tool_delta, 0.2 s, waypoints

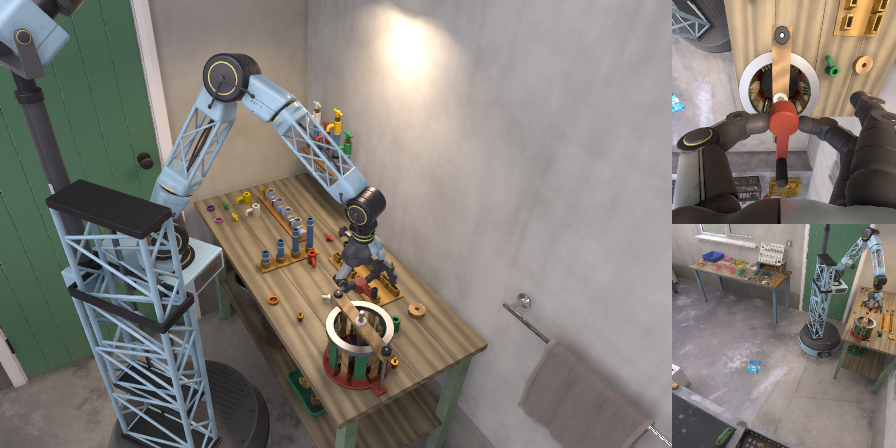R 117 971 1025, 3 100 4, 86 -5 51, 32, tips 0 -29 157, 30 94 176, 0 26 159, -30 95 176. Base. Camera 1291, 3 59 80, 100 -5 0

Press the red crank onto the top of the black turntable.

R479500510499498498485t500512495i500500500m500479490r500500500 B500500500
